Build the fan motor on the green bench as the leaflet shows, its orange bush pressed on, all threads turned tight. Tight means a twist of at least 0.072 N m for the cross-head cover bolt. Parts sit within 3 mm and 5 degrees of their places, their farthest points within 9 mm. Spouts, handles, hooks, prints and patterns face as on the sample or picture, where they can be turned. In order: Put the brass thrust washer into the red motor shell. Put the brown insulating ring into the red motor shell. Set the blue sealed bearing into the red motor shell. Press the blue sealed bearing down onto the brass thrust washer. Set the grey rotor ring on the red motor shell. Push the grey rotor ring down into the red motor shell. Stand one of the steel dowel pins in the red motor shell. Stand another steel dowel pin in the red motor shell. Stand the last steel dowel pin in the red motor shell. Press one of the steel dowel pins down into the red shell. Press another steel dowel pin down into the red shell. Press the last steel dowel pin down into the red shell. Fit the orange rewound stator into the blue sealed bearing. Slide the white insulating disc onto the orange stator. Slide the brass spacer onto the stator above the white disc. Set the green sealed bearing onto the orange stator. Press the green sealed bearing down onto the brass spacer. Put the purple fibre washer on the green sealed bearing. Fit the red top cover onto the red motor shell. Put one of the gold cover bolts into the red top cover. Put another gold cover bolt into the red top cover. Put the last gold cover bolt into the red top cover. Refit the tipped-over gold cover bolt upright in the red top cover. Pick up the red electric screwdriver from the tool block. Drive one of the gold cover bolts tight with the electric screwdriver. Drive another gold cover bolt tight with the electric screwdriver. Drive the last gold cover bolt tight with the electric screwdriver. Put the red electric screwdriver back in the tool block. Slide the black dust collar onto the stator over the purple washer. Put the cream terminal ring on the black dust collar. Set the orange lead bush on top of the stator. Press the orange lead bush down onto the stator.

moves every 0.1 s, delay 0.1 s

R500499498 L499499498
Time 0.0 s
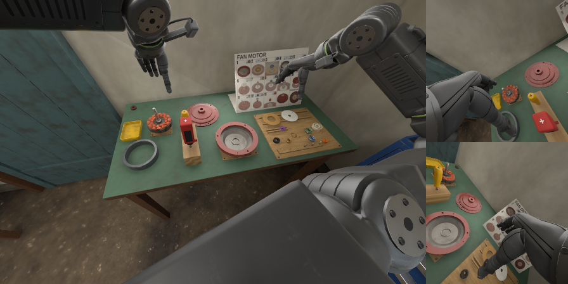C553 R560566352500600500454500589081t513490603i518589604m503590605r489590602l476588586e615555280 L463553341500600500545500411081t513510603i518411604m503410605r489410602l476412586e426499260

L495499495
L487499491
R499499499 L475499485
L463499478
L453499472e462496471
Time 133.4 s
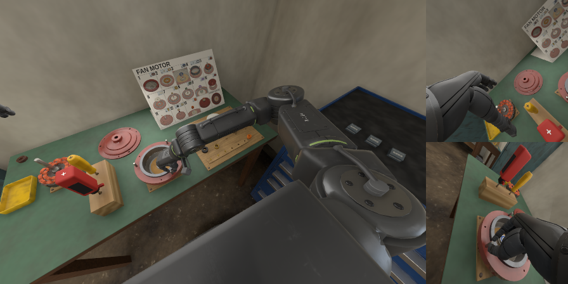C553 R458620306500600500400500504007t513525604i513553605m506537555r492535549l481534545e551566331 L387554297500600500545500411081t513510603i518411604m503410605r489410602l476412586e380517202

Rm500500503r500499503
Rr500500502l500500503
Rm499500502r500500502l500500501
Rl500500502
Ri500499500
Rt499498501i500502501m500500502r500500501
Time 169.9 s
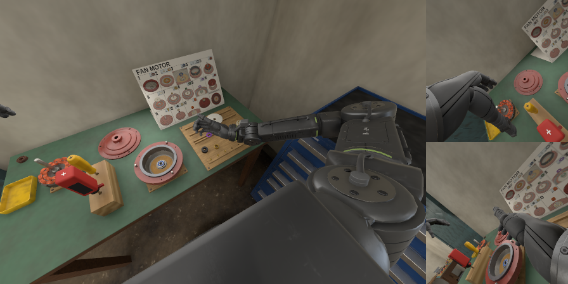C553 R484596328415500448448500585000t554580567i519568588m504571594r489566589l474557576e595564310 L387554297500600500545500411081t513510603i518411604m503410605r489410602l476412586e380517203

hold
hold
B503503504
B511512516
B520523530
B529533543
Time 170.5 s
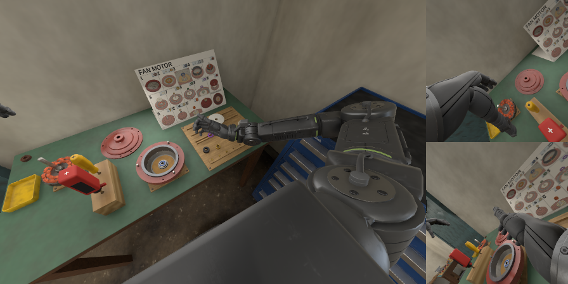C553 R483596329415499448448500586000t554580567i519568588m504571594r489566589l474557576e589565313 L386553297499600500545500411081t513510603i518411604m503410605r489410602l476412586e375517202

B534540552
B536543555
B535542554
B532537548
B525529539
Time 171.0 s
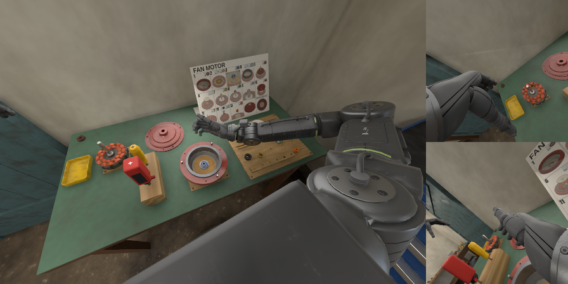C553 R484596328415500448448500585000t554580567i519568588m504571594r489566589l474557576e597564310 L387554297500600500545500411081t513510603i518411604m503410605r489410602l476412586e381517202

R504499499 B516519525
B507508511
hold
hold
hold
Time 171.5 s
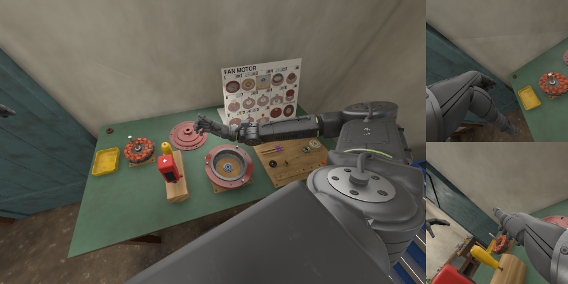C553 R484596328414500448448500586000t554580567i519568588m504571594r489566589l474557576e596564310 L387553297500600500545500411081t513510603i518411604m503410605r489410602l476412586e380517202

hold
hold
hold
hold
hold
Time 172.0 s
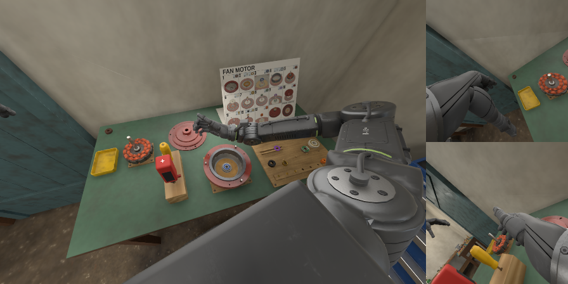C553 R484596328415500448448500585000t554580567i519568588m504571594r489566589l474557576e595564310 L387554297500600500545500411081t513510603i518411604m503410605r489410602l476412586e380517202

R501502499 L501502499
R500509499e499509501 L500509499e500509501
R499517499e499518501 L500517499e500517501
R500522499e500524500 L500522499e500523501
R500521499e500523500 L501521499e500523501
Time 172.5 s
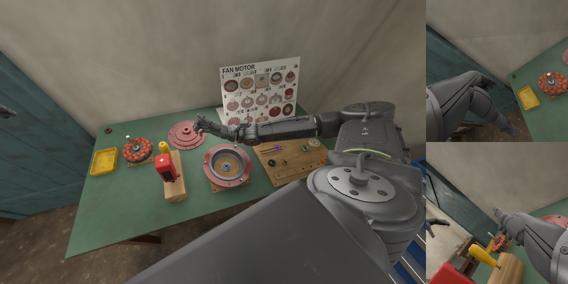C553 R484597328415500448448500585000t554580567i519568588m504571594r489566589l474557576e595566310 L387554297500600500545500411081t513510603i518411604m503410605r489410602l476412586e380518203

R501514499e500516500 L501515499e500516501
hold
hold
hold
R491500501500499500500
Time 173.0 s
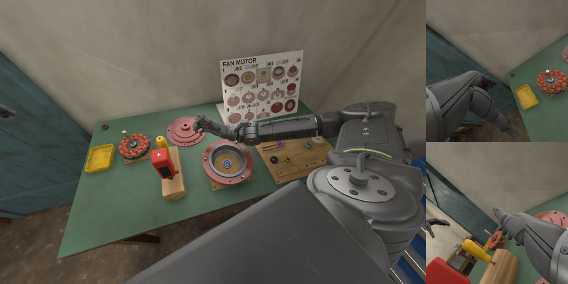C553 R484596328415500448448500585000t554580567i519568588m504571594r489566589l474557576e595564310 L387554297500600500545500411081t513510603i518411604m503410605r489410602l476412586e380517203

R480501503500497500500
R464501506500495500500
R452502508500493500500
R441501509500492500500
R435501510501491500500
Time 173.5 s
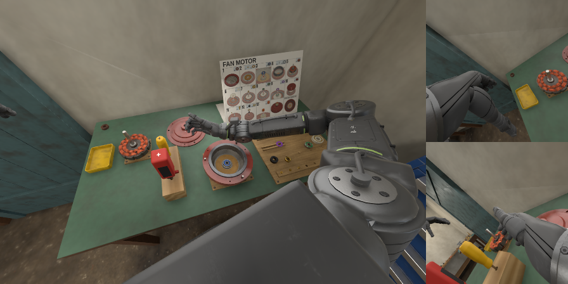C553 R472597331418500443443500582000t554580567i519568588m504571594r489566589l474557576e583569319 L387554297500600500545500411081t513510603i518411604m503410605r489410602l476412586e379517203

R431501511501491500500
R430502511501491500500
R429502511500491499500
R429501511500491499500
R431501510500491499500
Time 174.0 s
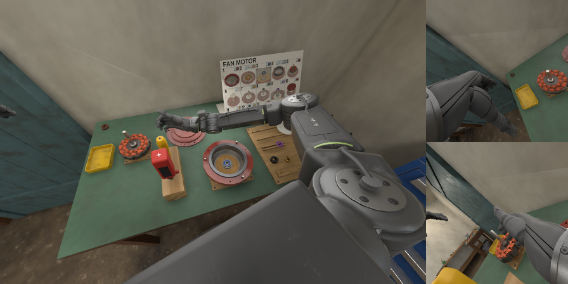C553 R444598335427500432432500573000t554580567i519568588m504571594r489566589l474557576e553570329 L387554297500600500545500411081t513510603i518411604m503410605r489410602l476412586e380517202

R436502510501492500500
R444504508501493500500 L501499499
R454506507501494500500
R466509505
R478510503
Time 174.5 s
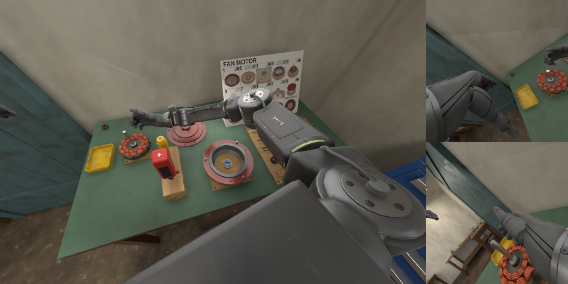C553 R420600339436500423423499564000t554580567i519568588m504571594r489566589l474557576e524570328 L387554297500600500545500411081t513510603i518411604m503410605r489410602l476412586e380517202

R488508501
hold
hold
hold
hold
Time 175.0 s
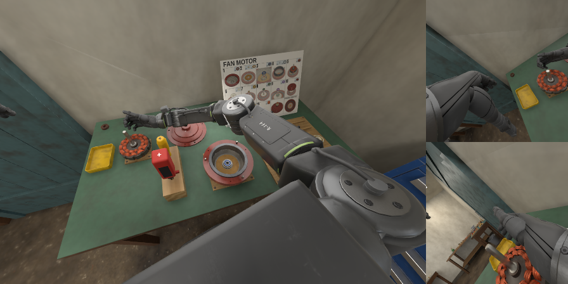C553 R415602339436500423423500564000t554580567i519568588m504571594r489566589l474557576e519572326 L387554297500600500545500411081t513510603i518411604m503410605r489410602l476412586e380517202

hold
hold
R502499500
R503499500
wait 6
R497501493i500495496m500494496r500495496l500496497
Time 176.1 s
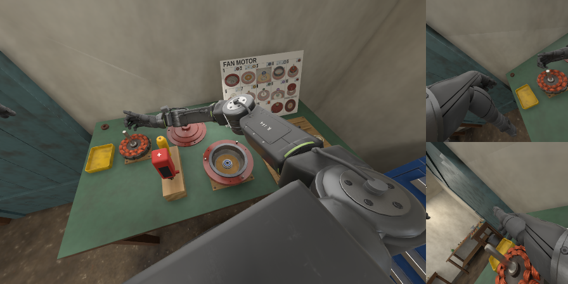C553 R416602340436500423423500564000t554580567i519568588m504571594r489566589l474557576e520572326 L387554297500600500545500411081t513510603i518411604m503410605r489410602l476412586e380517202

R492502487r500494496
R487504480t498501500i500495497m500494496l500496497
R485505476t501500500i500499501m500499501r500499501l500499501
R486505474499500500500t501500500l500500501
R489504475t501500500
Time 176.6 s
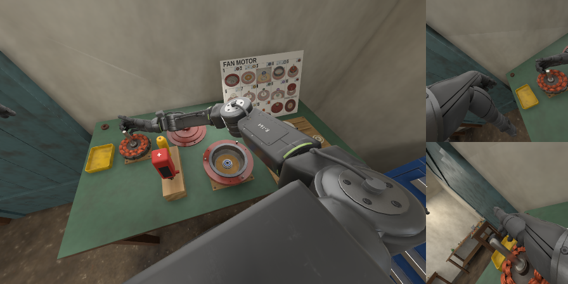C553 R410604332436500423423500564000t554580567i519563585m504565591r489561586l474553574e518574324 L387554297500600500545500411081t513510603i518411604m503410605r489410602l476412586e380517202

R493502477
R497500480
R500500484
R501499488
R501499493
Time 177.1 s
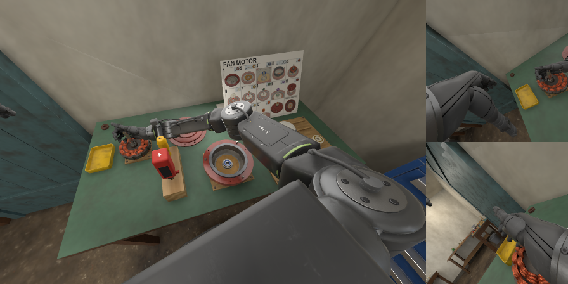C553 R408605325436500423423500564000t554581567i519563586m504565591r489561587l474554574e519576324 L387554297500600500545500411081t513510603i518411604m503410605r489410602l476412586e380517202

hold
Rt501499500
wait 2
Rt499500500i500490493m501490492r501490492l501492494
hold
Ri500491493m500490492r500491492l501493493
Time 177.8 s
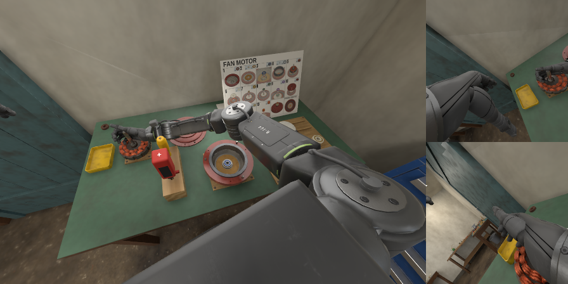C553 R408605324436500423423500564000t554580567i519556581m504558585r490553581l474548570e519576324 L387554297500600500545500411081t513510603i518411604m503410605r489410602l476412586e380517202

Ri500493492m500491491r500492491l501495493
Ri500494492m500492491r500493491l501496492
Ri500495492m500494491r500494491l500496492
Ri500495491m500495490r500495491l500496492
Ri500495491m500495490r500495490l500500502
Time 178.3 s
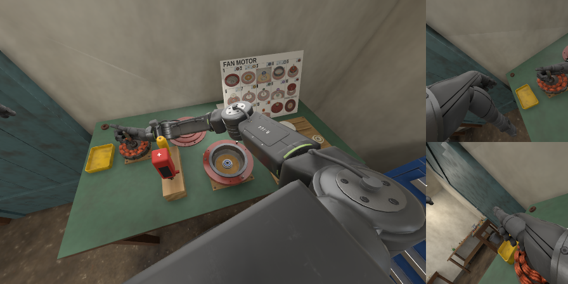C553 R408605324436500423423500564000t554580567i519547570m504548574r490544569l476542560e519576324 L387554297500600500545500411081t513510603i518411604m503410605r489410602l476412586e380517202

Ri500495491m500494490r500495490
Ri500496491m500495490r500496490
Rt500501500i500500499m500500499r500500499l500500499
Rt498501500i500500499m500500499r500500499l500499499
Rt497502499i500500498m500500498r500500499l500499498
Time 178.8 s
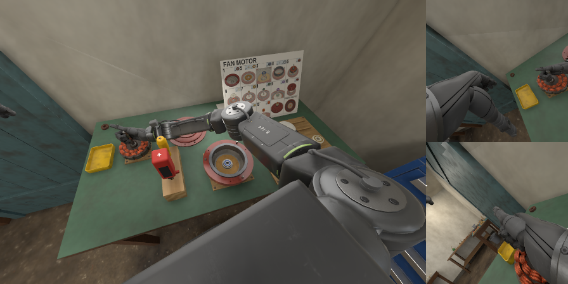C553 R408605324436500423423500564000t554581567i519542560m504542563r490539558l475541561e519576324 L387554297500600500545500411081t513510603i518411604m503410605r489410602l476412586e380517202

Rt499500500i500500497m500500497r500500497l500499498
Rt498501499i500500497m500500496r500500497
Rt497501499i500500497m500500496r500500497l500499498
Rt496502499i500500496m500500496r500500496l500499498
Rt496502499i500500496m500500496
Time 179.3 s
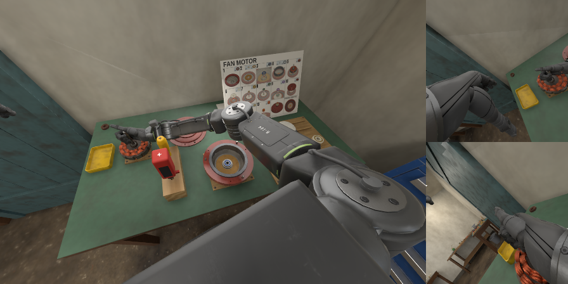C553 R408605324436500423423500564000t550582566i519541557m504542558r490539554l475541559e519576324 L387554297500600500545500411081t513510603i518411604m503410605r489410602l476412586e380517203

Rt497501499i500500496m500500496r500500497l500499498
Ri500500496m500501496r500501497
Rm500501496r500501497l500499498
Rt499500500i501501496m500501496r500501497
Rm500501496r500501497l500499498
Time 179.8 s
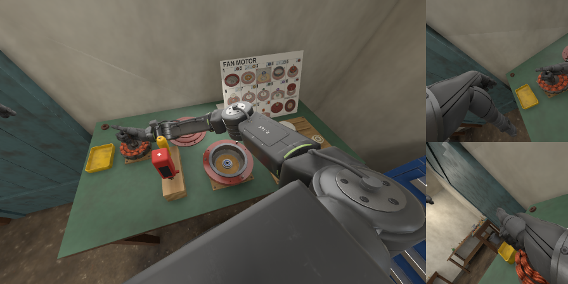C553 R408605324436500423423500564000t546583565i519540553m504540554r490538550l475540556e519576324 L387554297500600500545500411081t513510603i518411604m503410605r489410602l476412586e380517203

Ri501501496m500501496r500501497
Rm500501496r500501497l500500498
Ri500501496m500501496r500501497
Rm500501496l500500498
Ri500501496m500501496r500501497
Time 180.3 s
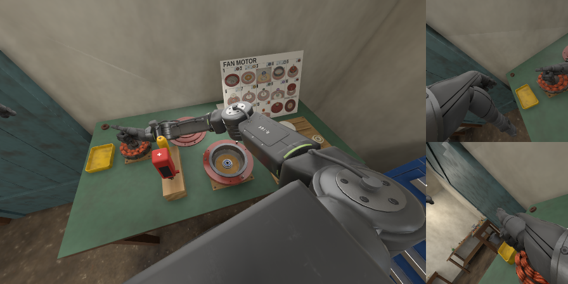C553 R408605324436500423423499564000t546583565i519539550m504539550r490537547l475540554e519576324 L387554297500600500545500411081t513510603i518411604m503410605r489410602l476412586e380517203

Rt501500500m500501496l500500498
Rt503499501r500501497
Rt505498501m500502496l500500498
Rt506497502m500502496r499501497
Rt505498501
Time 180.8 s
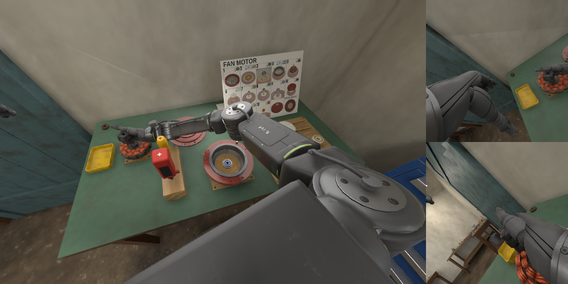C553 R408605324436500423423499564000t551582566i519538548m504537548r490537545l475540553e519577324 L387554297500600500545500411081t513510603i518411604m503410605r489410602l476412586e380517203

Rm500502496l500500498
Rr500502497
hold
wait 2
R503494502r500502497l500500498
R503487502e502487505
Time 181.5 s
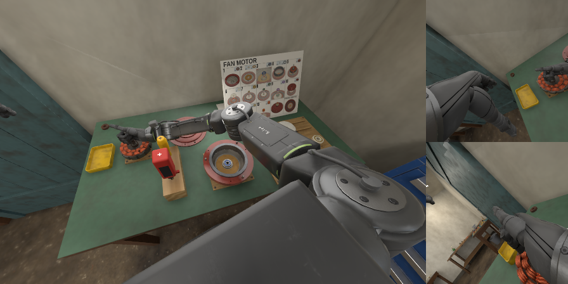C553 R408605324436500423423499564000t555580567i519538548m504537544r490536544l475539552e519577324 L387554297500600500545500411081t513510603i518411604m503410605r489410602l476412586e380517203

R503477502
R504466500
R510458500r500502497l500500498
R518456501503501499500
R532462505503501500500r500502497
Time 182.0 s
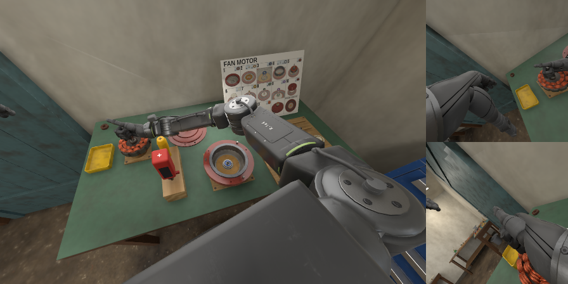C553 R410595324436498424424500564000t554580567i519538547m504537544r490536542l476538551e524570327 L387554297500600500545500411081t513510603i518411604m503410605r489410602l476412586e380517202

R545473510503501500500l500500498
R555483513503501500500
R559489513503501500500r500502497
R560492511503501500500
R560493509503501501500l500500498
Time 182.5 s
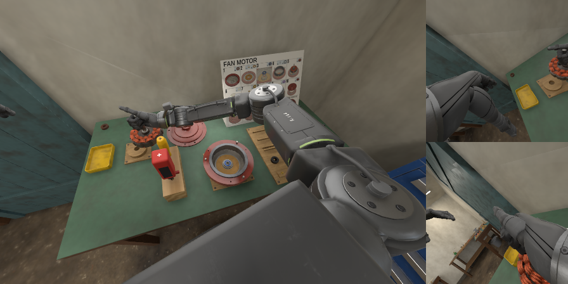C553 R430587329433497426426499567000t554580567i519538547m504536543r490536541l476537550e545565331 L387554297500600500545500411081t513510603i518411604m503410605r489410602l476412586e380517201

R561494505
R561495501503501501500
R561495495
R560496489503501500500l500500498
R558496482503501500500
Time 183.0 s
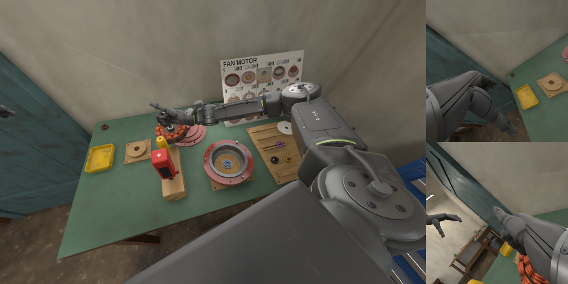C553 R452586330431497427427497569000t554580567i519538547m504536543r490535540l476537549e568563327 L387554297500600500545500411081t513510603i518411604m503410605r489410602l476412586e380517202

R556497476
R555497472503500500500
R554497471503500500500l500500498
R554497470503501501500
R554497470t498501500
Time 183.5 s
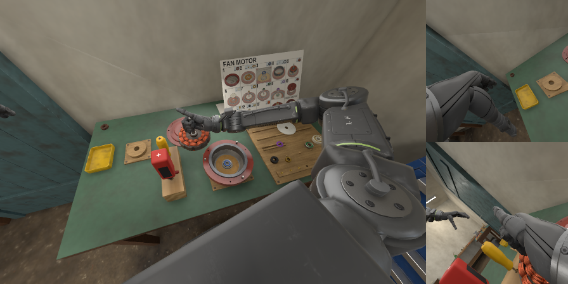C553 R475586321430496429429495571000t554580567i519538547m504536543r490535540l476536548e589560316 L387554297500600500545500411081t513510603i518411604m503410605r489410602l476412586e380517202

R553498469503501500500t496502499
R552498470503500500500
R547500473503500500500t496502499
R541502476
R531505481
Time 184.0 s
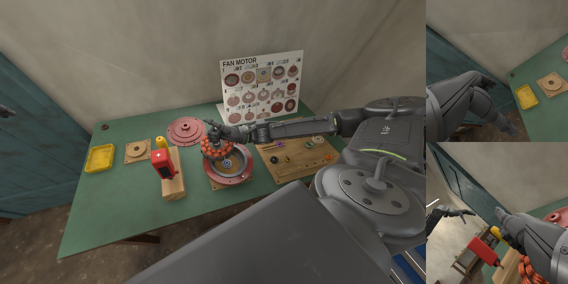C553 R496586311428495431431493572000t550582566i519538547m504536543r490535540l476535547e605556300 L387554297500600500545500411081t513510603i518411604m503410605r489410602l476412586e379517202

R522507486502499499500
R513505491
hold
hold
hold
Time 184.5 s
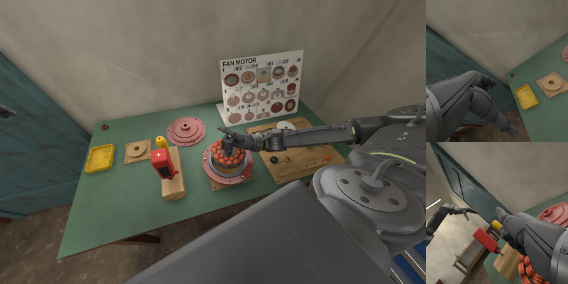C553 R503589307428494431431493572000t549583566i519538547m504536543r490535540l476535547e607555296 L387554297500600500545500411081t513510603i518411604m503410605r489410602l476412586e379517202

R500498498503499498500
R499498498504499497500
hold
R499497498504500497500
R500497498
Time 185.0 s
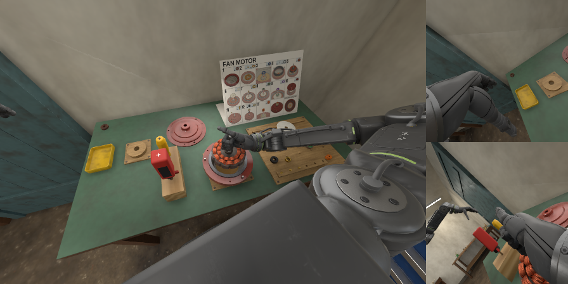C553 R503589307429496430430492571000t549583566i519538547m504536543r490535540l476535547e607555296 L387554297500600500545500411081t513510603i518411604m503410605r489410602l476412586e379517202

hold
hold
R500501498
R500506497
R500510497
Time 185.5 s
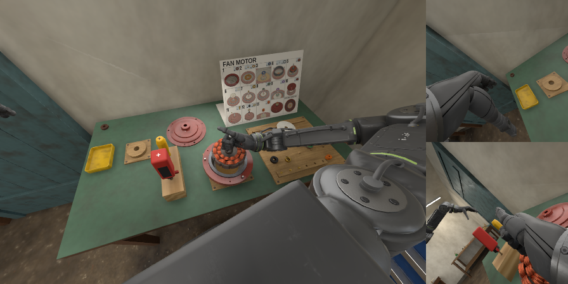C553 R503590307428497430431492572000t549583566i519538547m504536543r490535540l476535547e607555297 L387554297500600500545500411081t513510603i518411604m503410605r489410602l476412586e379517202

R500511497
R500512498
R500512498
R500513498
R500512498
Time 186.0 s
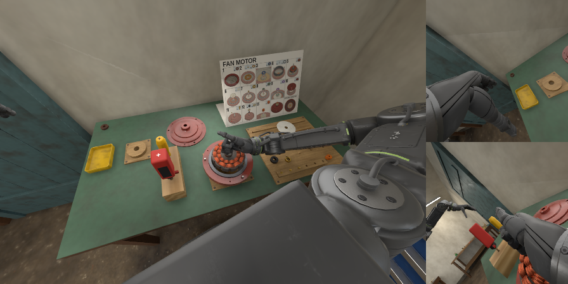C553 R504596306428496430431492572000t549583566i519538547m504536543r490535540l476535547e605557299 L387554297500600500545500411081t513510603i518411604m503410605r489410602l476412586e379517202

R500511498
R500511500l500500498
R501512502
R500509501502500498500
R501507499
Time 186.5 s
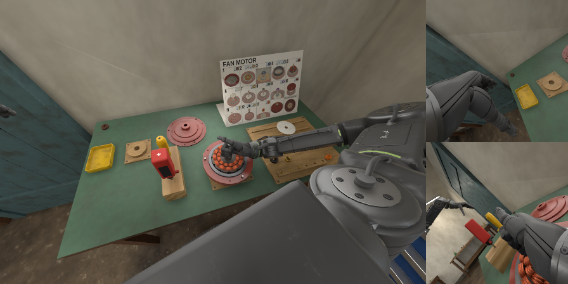C553 R503601306428496430431492572000t549583566i519538547m504536543r490535540l476534547e604559302 L387554297500600499545500411081t513510603i518411604m503410605r489410602l476412586e380517202

R501507498l500501498
hold
hold
hold
hold
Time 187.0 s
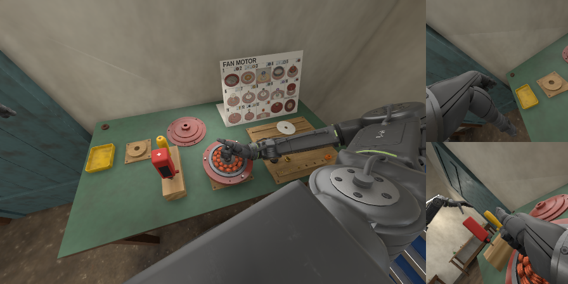C553 R503603306428498430431492571000t549583566i519538547m504536543r490535540l476534546e603560303 L387554297500600500545500411081t513510603i518411604m503410605r489410602l476412586e380517203

hold
R502503501t501500500
R502506501
R502507501t502499501e493503506
R502509501t504498501
R502510501l499501498
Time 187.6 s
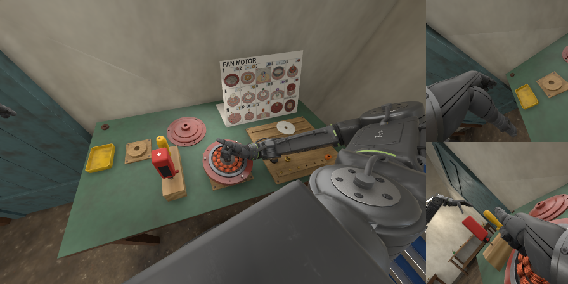C553 R503604307428500430430491571000t553581567i519538547m505536543r490535540l477534546e602560304 L387554297500600500545500411081t513510603i518411604m503410605r489410602l476412586e379517204

R502511502
R502511502
hold
Rt498501500
Ri500502499
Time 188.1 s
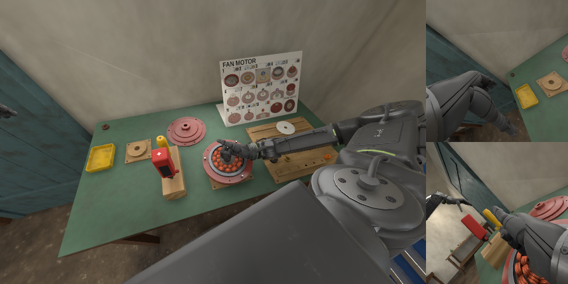C553 R503605307428503431431490571000t556579567i520538547m505536543r490535540l477534546e602560305 L387554298500600500545500411081t513510603i518411604m503410605r489410602l476412586e379517204

Rl499501498
hold
R503508502494500503500i500501499m499501500r499501500l499501500
R503503501i499501512m499500515r500499514l500502509
R503501501i499510529m499511535r500508533l499509519
Ri499516531m500519538r500515537l498513521
Ri500517522m500520525r500517527l498512513
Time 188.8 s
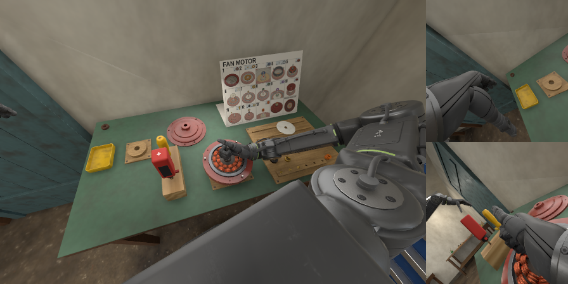C553 R503604307428500431431491572000t557579567i518544572m504542574r490539569l476540563e602560303 L387554297500600500545500411081t513510603i518411604m503410605r489410602l476412586e379517203

R500500498t496502500i500510508m499512510r500513510l499507507
Ri500504502m500507504r499507504l499503503
Rt496502500m500503503
Rt496502500
hold
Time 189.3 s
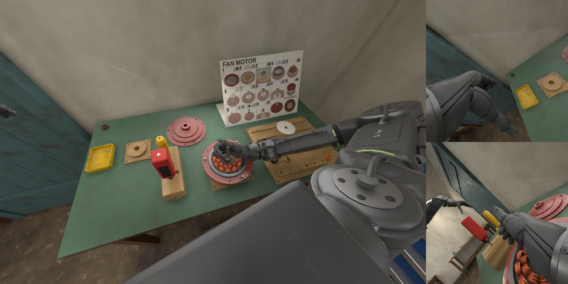C553 R503604307428498431431491572000t554580567i519554580m504556585r489553581l474547570e602560304 L387554297500600500545500411081t513510603i518411604m503410605r489410602l476412586e379517203

R502502500
R505502502
R507497502
R507489502
R505479501t500501500
R502471499t502499500
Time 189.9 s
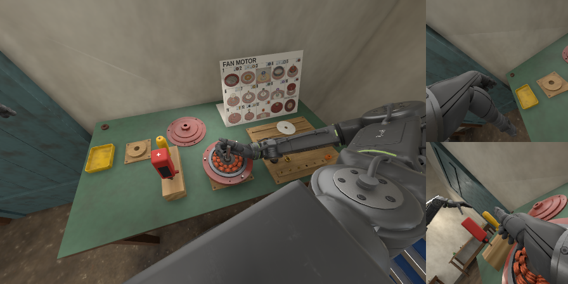C553 R505601307428497430431492572000t552581567i519555580m504556585r489553581l474547570e604558301 L387554297500600500545500411081t513510603i518411604m503410605r489410602l476412586e379517203

R501463499
R500457499
R500455499
R500457499
R501467499
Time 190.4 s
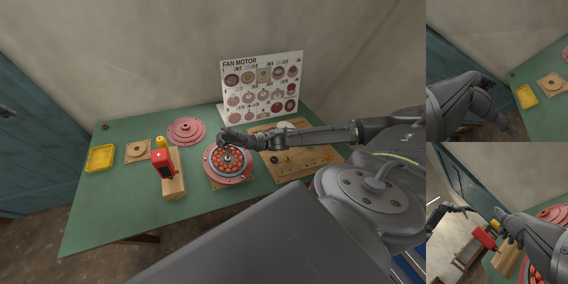C553 R505586308428498430431492572000t554580567i519555580m504556585r489553581l474547570e610553293 L387554297500600500545500411081t513510603i518411604m503410605r489410602l476412586e379517203

R501480499
hold
hold
hold
hold
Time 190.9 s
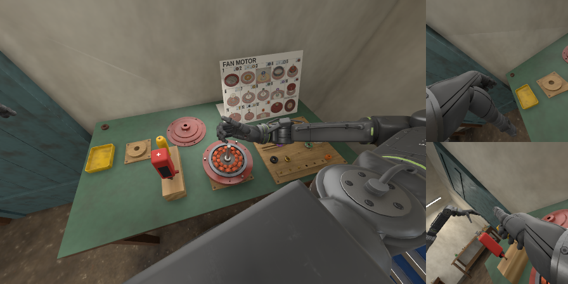C553 R506580308428497431431492572000t554580567i519555580m504556585r489553581l474547570e611552290 L387554297500600500545500411081t513510603i518411604m503410605r489410602l476412586e379517203

hold
hold
R499500498
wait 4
R500497499 L500497499
R500491499e500494500 L500491499e500491500
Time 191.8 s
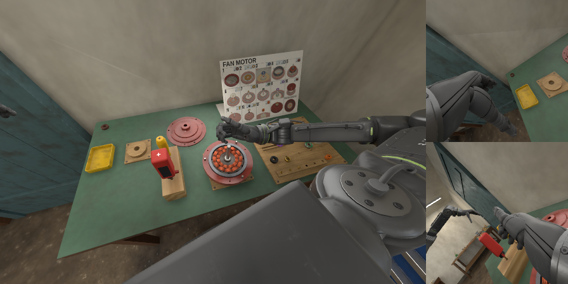C553 R505580307428497430431492572000t554580567i519555580m504556585r489553581l474547570e611552291 L387554297500600500545500411081t513510603i518411604m503410605r489410602l476412586e379517203

R500483499e500485501 L500483499e500483500
R500478499e499479501 L500478498e500478500
R500481499e499480502 L500480498e500480500
R500487499
hold
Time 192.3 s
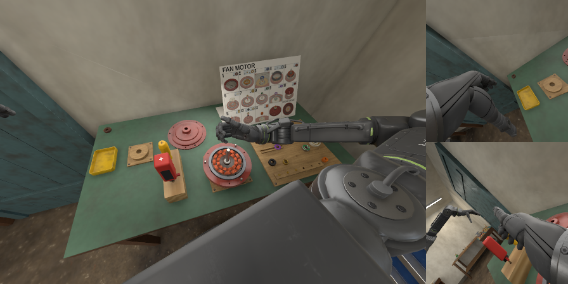C553 R505580307428497430431492572000t554580567i519555580m504556585r489553581l474547570e611553291 L386554297500600500545500411081t513510603i518411604m503410605r489410602l476412586e379517203

hold
hold
L501498499
hold
hold
B497497496
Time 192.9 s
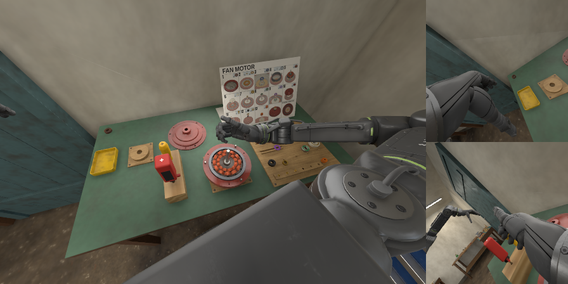C553 R505579307428497431431492572000t554580567i519555580m504556585r489553581l474547570e611552290 L387554297500600500545500411081t513510603i518411604m503410605r489410602l476412586e380517203

B490490485
B480479471
B470470458
B463464448
B460461443
